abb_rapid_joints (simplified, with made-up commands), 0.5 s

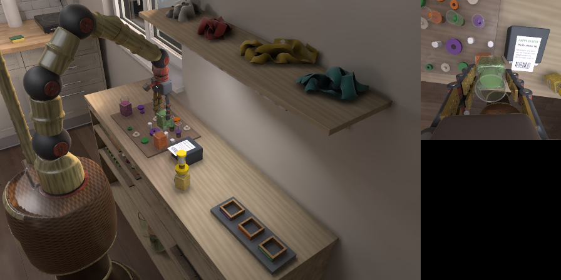R joints -12 7 27 95 1 50 4, 557 118 223, 0 1 -100, 13 -99 -1, 55. Torso joints 272. Base. Camera -130 -1107 1112, 50 63 -60, 79 -61 2
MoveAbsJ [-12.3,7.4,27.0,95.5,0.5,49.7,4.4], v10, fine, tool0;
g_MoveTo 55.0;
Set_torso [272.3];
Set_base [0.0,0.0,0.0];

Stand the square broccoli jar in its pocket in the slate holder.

MoveAbsJ [1.6,5.7,27.2,97.1,0.5,49.9,-7.6], v300, fine, tool0;
g_MoveTo 40.2;
Set_base [0.1,0.0,0.0];
